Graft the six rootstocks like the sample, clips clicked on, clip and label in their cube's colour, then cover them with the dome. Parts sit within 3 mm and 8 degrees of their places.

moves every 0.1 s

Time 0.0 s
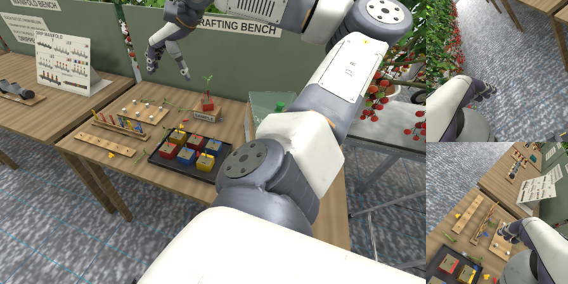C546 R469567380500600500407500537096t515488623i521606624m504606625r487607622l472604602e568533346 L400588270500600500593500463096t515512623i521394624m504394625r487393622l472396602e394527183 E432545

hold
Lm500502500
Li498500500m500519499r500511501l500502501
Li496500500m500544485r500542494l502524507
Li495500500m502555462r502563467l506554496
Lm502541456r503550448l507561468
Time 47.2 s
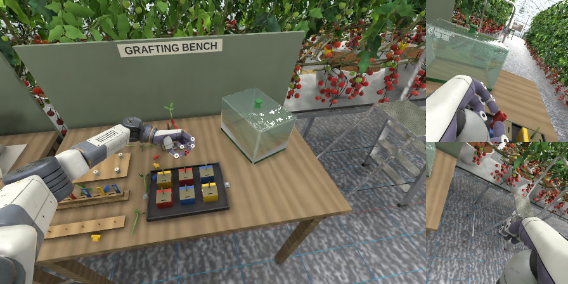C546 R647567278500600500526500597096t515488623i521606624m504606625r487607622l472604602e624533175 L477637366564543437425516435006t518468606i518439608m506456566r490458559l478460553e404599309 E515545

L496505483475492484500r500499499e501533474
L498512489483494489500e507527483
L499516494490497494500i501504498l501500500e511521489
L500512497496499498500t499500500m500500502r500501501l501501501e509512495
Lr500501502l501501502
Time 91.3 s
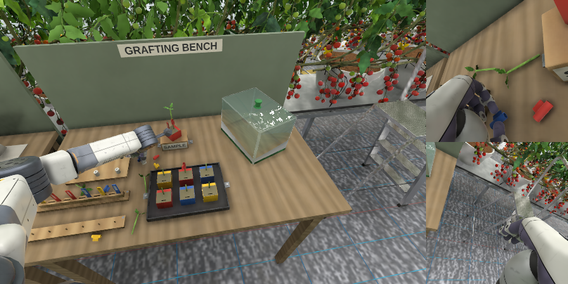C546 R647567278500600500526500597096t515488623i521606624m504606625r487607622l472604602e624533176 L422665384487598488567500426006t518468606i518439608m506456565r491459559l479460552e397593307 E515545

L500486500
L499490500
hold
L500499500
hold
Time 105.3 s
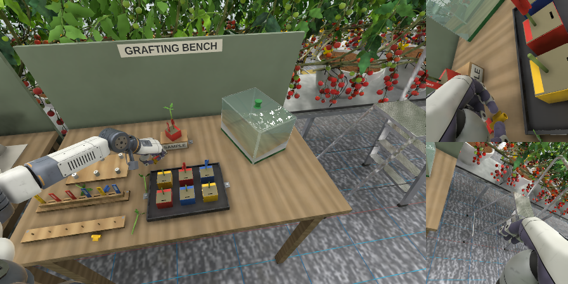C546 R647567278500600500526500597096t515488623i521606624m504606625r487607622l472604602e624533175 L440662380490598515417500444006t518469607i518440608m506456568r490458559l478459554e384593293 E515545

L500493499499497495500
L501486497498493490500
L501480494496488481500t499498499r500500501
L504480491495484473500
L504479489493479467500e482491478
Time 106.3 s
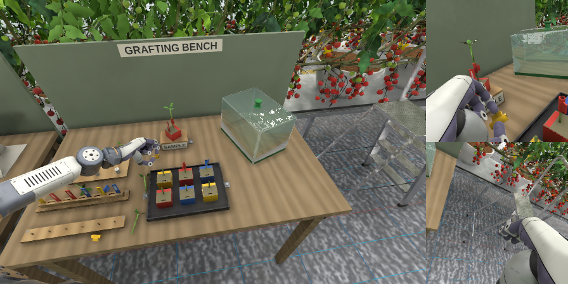C546 R647567278500600500526500597096t515488623i521606624m504606625r487607622l472604602e624533176 L447644370561579512473535410006t518468607i518440608m506456568r490458560l478459554e373591275 E515545

L510485482492477463500t500497498i501504498m500500499r499500499
L510486482493477463500t500496498i501505498l501500499
L509490482493477463500m500500498r500499498
L509494483493478465500r500499498
L508500486494481469500m500499498l500500499
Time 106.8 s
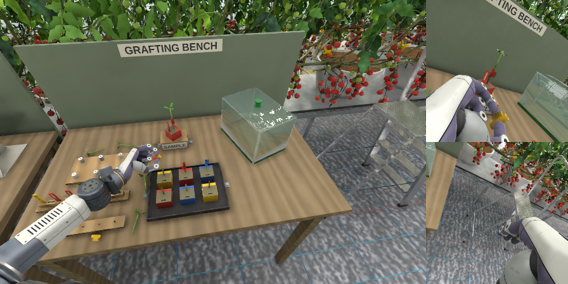C546 R647567278500600500526500597096t515488623i521606624m504606625r487607622l472604602e624533176 L453637363587535534528523407006t518468607i518440608m506456566r490458559l479459553e383613251 E515545

L507505490495484474500
L505511493496489482500t500497499i500504498
L504514496498493489500t500498499m500501501r500501501l500500501
L502511498m500501502
L501506500m500501503r500501502
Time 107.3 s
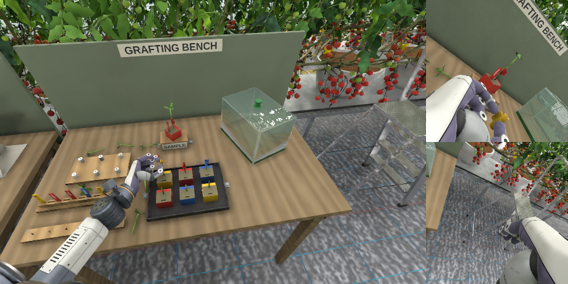C546 R647567278500600500526500597096t515488623i521606624m504606625r487607622l472604602e624533176 L455640360587513549548507413006t518468607i518440608m506456566r490459559l478459553e400628238 E515545

Ll501500501
hold
hold
L501503501504500497500
L502507502507501493500
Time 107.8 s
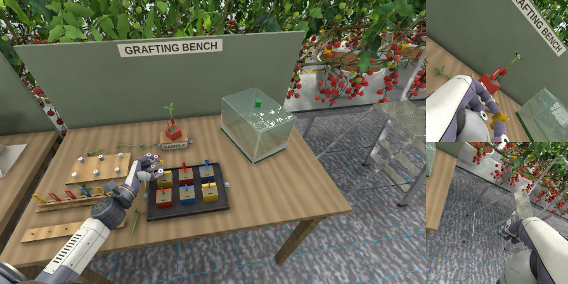C546 R647567278500600500526500597096t515488623i521606624m504606625r487607622l472604602e624533176 L455641360587511548548508413005t518468607i518440608m506456568r490459560l479459554e403629238 E515545

L502509501
L501507500503500497500
L500506500
L499507500
L499506500
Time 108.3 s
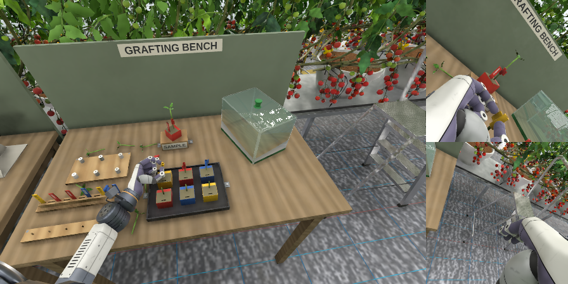C546 R647567278500600500526500597096t515488623i521606624m504606625r487607622l472604602e624533176 L455645361587503549548510413005t518468607i518440608m506456568r490459560l479459554e414635236 E515545

L499506499
hold
L500502500
hold
hold
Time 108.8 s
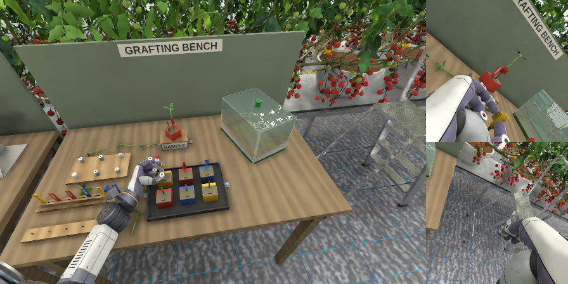C546 R647567278500600500526500597096t515488623i521606624m504606625r487607622l472604602e624533176 L455646360587504549548510413005t519468607i518440608m506456568r490459560l479459554e415635236 E515545

hold
Lt499499499i500502499
Lt499500500i500501500
Lt500502500i500498500
Lt500505500i500495500
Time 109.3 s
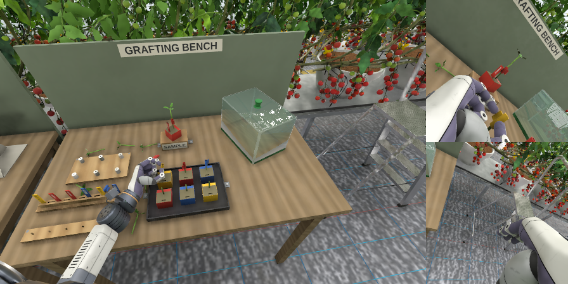C546 R647567278500600500526500597096t515488623i521606624m504606625r487607622l472604602e624533176 L455646360587504549548510413006t519469607i518439608m506456568r490459560l479459554e415635236 E515545

Lt499508500i499491499m500500502r500500501l500501501
Lt499505500m500500504r500500502l500501503
Lt499502500i499497500m500500505l500502503
Lr500500502l501501503
L500498500m500500502r500500502l500500502
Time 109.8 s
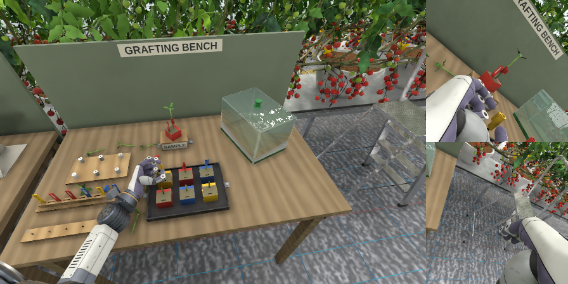C546 R647567278500600500526500597096t515488623i521606624m504606625r487607622l472604602e624533176 L455646360587504549548510413016t518475607i517431608m506457573r490459563l479461558e415635236 E515545

L500493500m500500501r500500502
L500489500m500500501r500500502l500500501
L500486500
L500488500l501500501
Lr500501501
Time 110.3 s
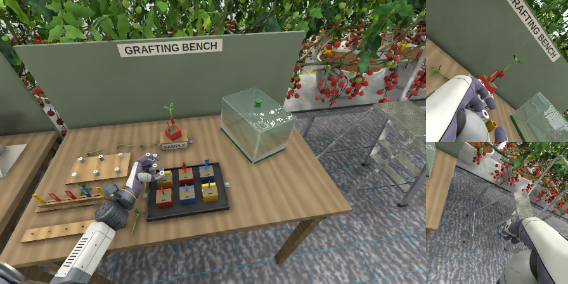C546 R647567278500600500526500597096t515488623i521606624m504606625r487607622l472604602e624533176 L455641360587504549548510413016t518475607i517432608m506457574r490459565l479461559e412634236 E515545

hold
hold
L504499494
L507498488
L509500484
L508503486
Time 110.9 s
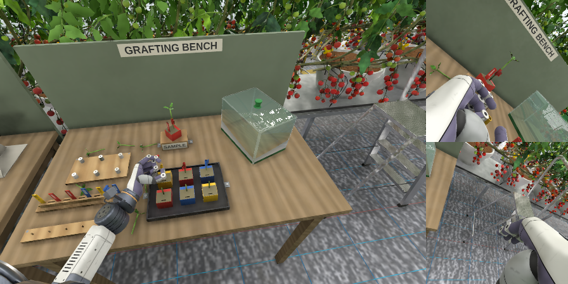C546 R647567278500600500526500597096t515488623i521606624m504606625r487607622l472604602e624533175 L457640357587504549548510413016t518475607i517432608m506457574r490460566l479461560e412634233 E515545

L506506491
L503507496
L500507500
L499506501
L500507500
